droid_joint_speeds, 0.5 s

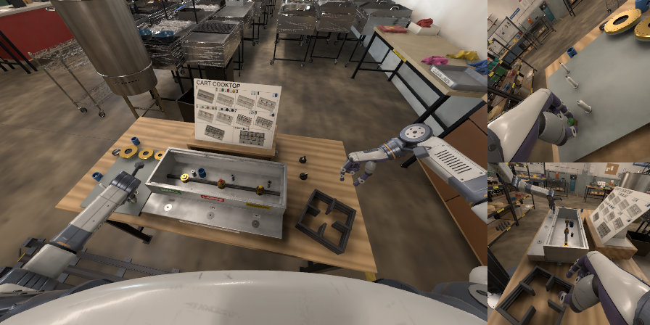R joints 38 66 -42 77 118 -88 -52, 441 -389 1012, -44 23 -87, 46 89 0, 17, tips 15 24 124, 15 70 125, 6 43 74, -10 40 66, -21 39 59. L joints 4 48 -18 91 10 -87 99, 446 514 833, 0 0 -100, -14 -99 0, 6, tips 15 -31 125, 16 -59 126, 6 -44 74, -10 -40 66, -21 -39 59. Torso joints 818. Base. Head 0 52. Camera 125 0 1523, 62 0 -79, 0 -100 0

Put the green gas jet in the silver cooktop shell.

[0.00, 0.00, 0.00, 0.00, 0.00, 0.00, 0.00, 0.82, 0.000, 0.000, 0.000, 0.000, 0.000, 0.000, 0.000, 0.000, 0.000, 0.000, 0.000, 0.000, 0.000, 0.000, 0.000, 0.01, 0.03, 0.02, 0.08, 0.03, -0.08, -0.01, 1.00, 0.003, -0.024, -0.009, 0.005, 0.022, -0.008, 0.000, 0.000, -0.009, 0.000, 0.000, -0.008, 0.001, -0.002, -0.009, 0.001, 0.000, 0.000, 0.000, 0.00, 0.00]
